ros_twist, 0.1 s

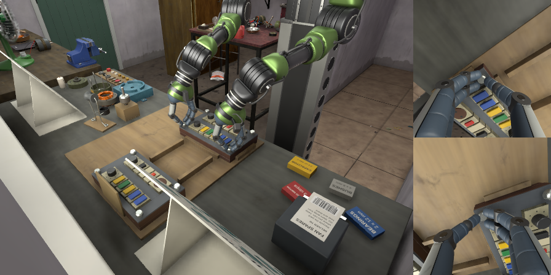R 561 -111 68, -1 1 -100, -97 26 1, 5, tips 0 -12 146, 12 10 146, -12 10 146. L 561 105 68, -1 1 -100, 75 -66 -1, 5, tips 0 12 146, 12 -10 146, -12 -11 146. Base. Camera 1056 499 558, -57 -57 -59, -69 72 -3

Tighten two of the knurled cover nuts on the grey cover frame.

right_twist: {linear: {x: -0.003, y: -0.010, z: -0.001}, angular: {x: 0.02, y: -0.02, z: -2.11}}
right_gripper: {position: 0.004}
right_thumb: {thumb_x: 0.000, thumb_y: 0.000, thumb_z: 0.000}
right_index: {index_x: 0.000, index_y: 0.000, index_z: 0.000}
right_middle: {middle_x: 0.000, middle_y: 0.000, middle_z: 0.000}
left_twist: {linear: {x: -0.003, y: -0.008, z: -0.004}, angular: {x: -0.04, y: 0.02, z: -2.08}}
left_gripper: {position: 0.005}
left_thumb: {thumb_x: 0.000, thumb_y: 0.000, thumb_z: 0.000}
left_index: {index_x: 0.000, index_y: 0.000, index_z: 0.000}
left_middle: {middle_x: 0.000, middle_y: 0.000, middle_z: 0.000}
cmd_vel: {linear: {x: 0.000, y: 0.000}, angular: {z: 0.00}}
